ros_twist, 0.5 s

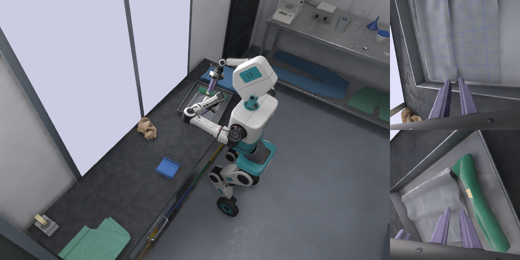R 515 -248 80, 3 46 -88, -37 -82 -44, 21. L 438 0 76, 48 10 -87, -85 -18 -49, 18. Base. Camera -290 1231 1639, 33 -53 -78, -81 -58 6

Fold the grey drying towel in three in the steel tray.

right_twist: {linear: {x: -0.054, y: 0.010, z: 0.001}, angular: {x: -0.26, y: 0.16, z: -0.59}}
right_gripper: {position: 0.021}
left_twist: {linear: {x: -0.038, y: -0.018, z: 0.005}, angular: {x: -0.06, y: 0.30, z: 0.00}}
left_gripper: {position: 0.021}
cmd_vel: {linear: {x: 0.000, y: 0.000}, angular: {z: 0.000}}
